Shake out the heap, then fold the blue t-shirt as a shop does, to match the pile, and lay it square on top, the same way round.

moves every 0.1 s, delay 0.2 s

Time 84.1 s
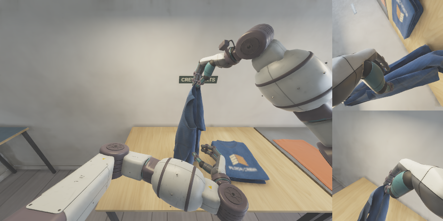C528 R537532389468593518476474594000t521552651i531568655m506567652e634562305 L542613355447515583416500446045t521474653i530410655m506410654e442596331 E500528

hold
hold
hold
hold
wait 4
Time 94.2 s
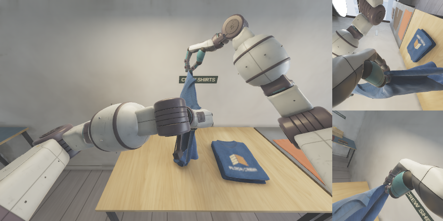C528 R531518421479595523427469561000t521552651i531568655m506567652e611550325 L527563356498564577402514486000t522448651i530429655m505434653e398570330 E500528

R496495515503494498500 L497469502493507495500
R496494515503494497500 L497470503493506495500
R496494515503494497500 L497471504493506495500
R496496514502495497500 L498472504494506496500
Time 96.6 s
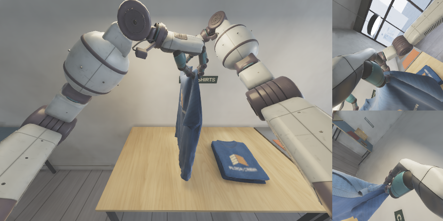C528 R525512444483594531408474528000t521553651i531568655m506567652e584530336 L524514361538582544408537510000t522448651i530429655m506434653e396553332 E500528

hold
hold
hold
hold
hold
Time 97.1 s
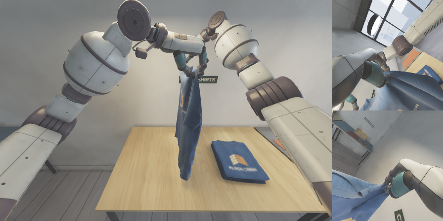C528 R525512444483594530408474528000t521553651i531568655m506567652e584530336 L524514361538582544408537510000t522448651i530429655m506434653e396553332 E500528

hold
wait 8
R496493504 L496493497
R493487506 L492487494500501501500
R493488504500500500500 L493489495
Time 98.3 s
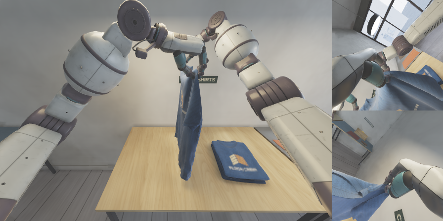C528 R524511445483594530408474528000t521553651i531568655m506567652e582529336 L523513361538582544408537510000t522448651i530429655m506434653e396553332 E500528

R492495501 L493496498
R476494500e487492502 L476493500
R459487501e477486503 L459487501
R463488500e479487502 L463489500
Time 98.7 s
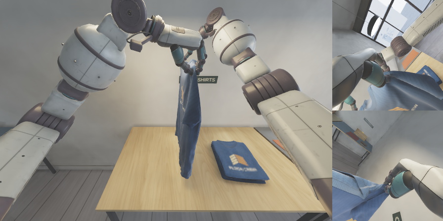C528 R521508446483594530408474528000t521553651i531568655m506567652e577524337 L520511360537582543408536511000t522448651i530429655m506434653e392551331 E500528

R488499499e496499501 L488499500
R549511499e531513496 L549511500
R600522501e553520491 L599522500
R588519503 L587518500
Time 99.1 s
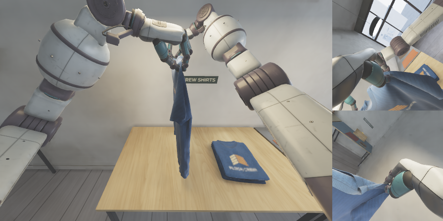C528 R518506446484594531407476528000t521553651i531568655m506567652e581523337 L518509361539581543408538511000t522448651i530429655m505434653e397551331 E500528

R532506502 L531505500
R443486499 L444486499
R384472496 L385474498
R401479495 L404480497
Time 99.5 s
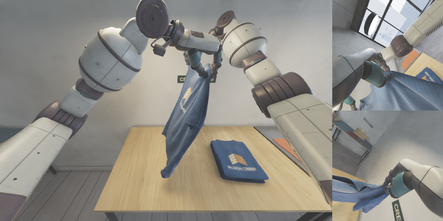C528 R534511446481593530408472528000t521553651i531568654m506567652e576525335 L532513360536583543407534511000t522447651i530429655m505434653e393550332 E500528

R469495497 L471496499499500499500
R566515503e533512496 L565514502e531496517
R625525506e557519490 L622524504e562492530
R600519505 L597519502
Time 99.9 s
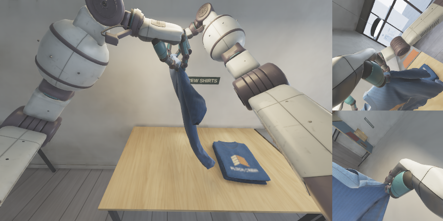C527 R512505446485594531407476527000t521553651i531568655m506567652e583523338 L512507361540581544409539511000t522448651i530429655m505434653e399551331 E500528

R525504500 L525504498
R428482496 L431482496
R374470494 L377472497
R402479495 L405480498
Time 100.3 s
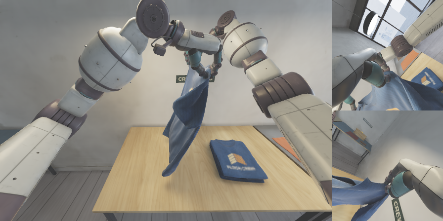C528 R528509446480593530408471528000t521553651i531568655m506567652e576525335 L526512359535583543407534510000t522448651i530429655m505434653e393549332 E500528

R477498499 L478498500
R568517505e532513496 L567515503
R618525507e554519491 L615524504
R589518504 L586518501
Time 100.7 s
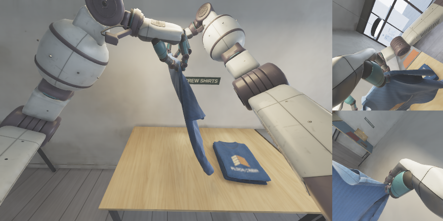C527 R517506446485594531407476528000t521553651i531568655m506567652e581523338 L516509361539581543408539511000t522448651i530429655m505434653e397551331 E500528

R521504499 L522504498
R457489495 L460490496
R432484494 L435485496
R455491497 L457492498
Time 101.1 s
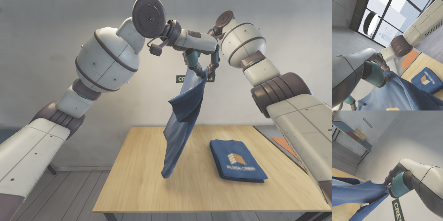C528 R531510446481593530408472528000t521553651i531568655m506567652e581526335 L529513360536583543407535511000t522447651i530429655m505434653e397550333 E500528

R495500502 L495500501
R520504504
hold
R504499500
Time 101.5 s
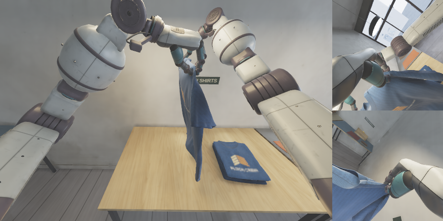C528 R522508446484594530407475528000t521553651i531568655m506567652e582525337 L522511360538582543408538511000t522447651i530429655m505434653e398551332 E500528

hold
L488498498
hold
hold
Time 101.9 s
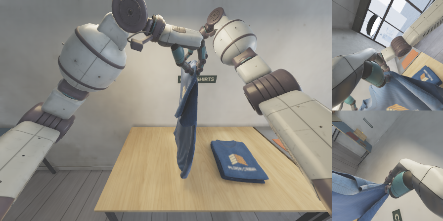C528 R523508446483594530408474528000t521553651i531568655m506567652e580525337 L522511360537582543408537511000t522447651i530429655m505434653e396550332 E500528

hold
hold
R500499499 L500499499
R498498497 L498499497 B501502500
